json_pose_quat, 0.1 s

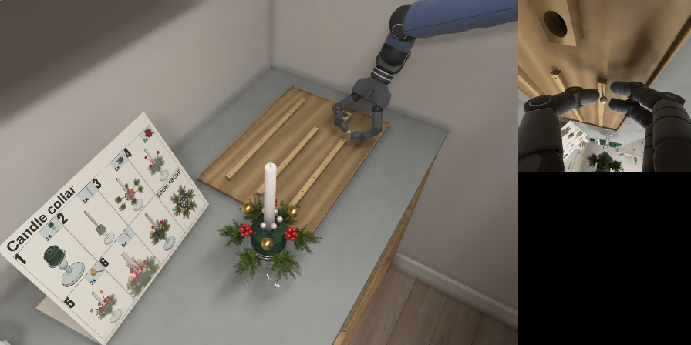R 716 -716 42, 16 49 -86, -98 1 -17, 15, tips 0 -19 158, 15 18 160, -15 18 160. Base. Camera 400 226 898, 38 -57 -73, -83 -56 0
{"arm": {"position": [0.716, -0.716, 0.042], "rotation": [0.240, -0.692, 0.670, 0.120], "gripper": 0.015, "thumb": [0.000, -0.019, 0.158], "index": [0.015, 0.018, 0.160], "middle": [-0.015, 0.018, 0.160]}, "base": [0.000, 0.000, 0.000]}

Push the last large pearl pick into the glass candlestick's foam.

{"arm": {"position": [0.716, -0.715, 0.042], "rotation": [0.241, -0.692, 0.670, 0.119], "gripper": 0.013, "thumb": [0.000, -0.016, 0.158], "index": [0.015, 0.016, 0.160]}}
